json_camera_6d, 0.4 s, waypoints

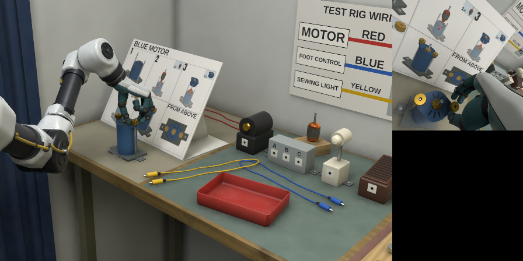R -171 -32 1396, -3 93 38, 88 -16 45, 22, tips 16 28 124, 24 65 125, 6 65 125, -10 40 61, -21 40 55. Base. Camera 1477, 2 -93 -38
{"arm": {"position": [-0.171, -0.032, 1.396], "rotation": [-0.477, -0.344, 0.809, 0.879, -0.158, 0.451], "gripper": 0.022, "thumb": [0.016, 0.028, 0.124], "index": [0.024, 0.065, 0.125], "middle": [0.006, 0.065, 0.125], "ring": [-0.010, 0.040, 0.061], "little": [-0.021, 0.040, 0.055]}, "base": [0.000, 0.000, 0.000]}

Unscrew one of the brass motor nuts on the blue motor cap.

{"arm": {"position": [-0.172, -0.033, 1.397], "rotation": [0.232, -0.360, 0.904, 0.973, 0.106, -0.207], "gripper": 0.012, "thumb": [0.015, 0.032, 0.124], "index": [0.023, 0.060, 0.125], "middle": [0.006, 0.058, 0.125], "ring": [-0.010, 0.040, 0.066], "little": [-0.021, 0.039, 0.059]}, "base": [0.000, 0.000, 0.000]}
